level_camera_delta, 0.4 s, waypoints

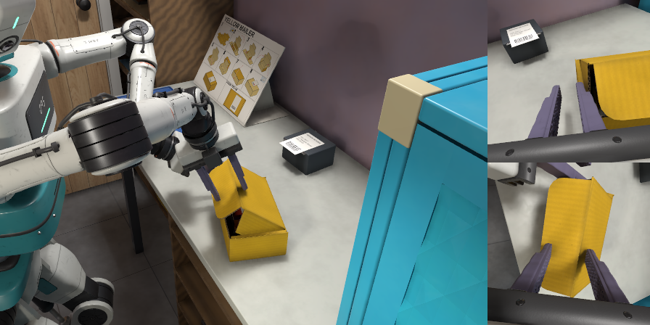R -18 631 819, 31 93 21, 92 -35 20, 56. L -24 692 971, 84 52 17, 21 -1 -98, 26. Base. Camera 780, 1 56 83, 100 -2 0

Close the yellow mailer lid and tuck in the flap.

R523521506502500491499 L499512501501500503501 B500500500
